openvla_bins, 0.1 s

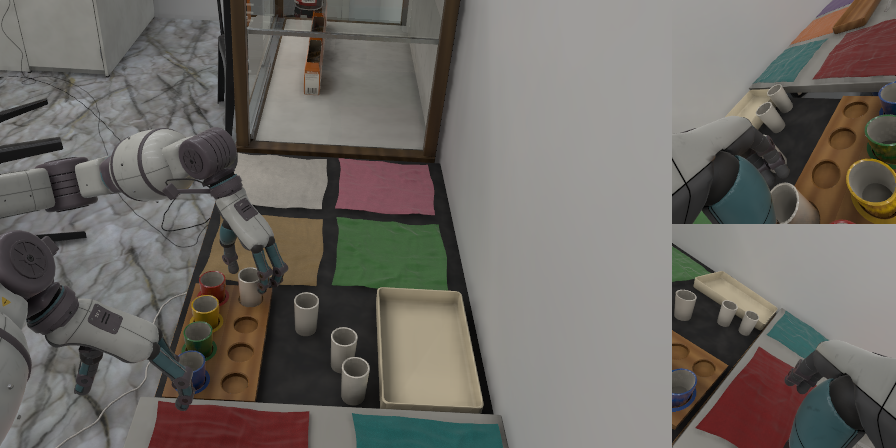R -287 232 920, -5 81 58, 100 6 1, 119, tips 21 -14 152, 30 130 154, 6 130 155. L -172 100 1286, -5 81 58, -81 -38 46, 62, tips 21 -17 153, 30 -99 155, 6 -100 154. Base. Camera 927, 5 -81 -58

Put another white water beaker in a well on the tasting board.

128 128 128 128 128 128 255 128 128 128 128 128 128 128 128 128 129 121 123 128 128 128 134 128 128 128 128 128 128 128 128 128 128 128 128
